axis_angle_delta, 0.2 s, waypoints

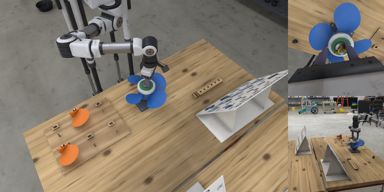R 655 -27 167, 0 2 -100, 56 -83 -1, 56. Base. Camera 1177 -411 952, -48 32 -82, 57 82 -1

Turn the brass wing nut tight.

position: -1.7 -1.4 -0.1; rotation: -0.17 -0.10 0.98 2.5; gripper: 5.6
base: 0.0 0.0 0.0
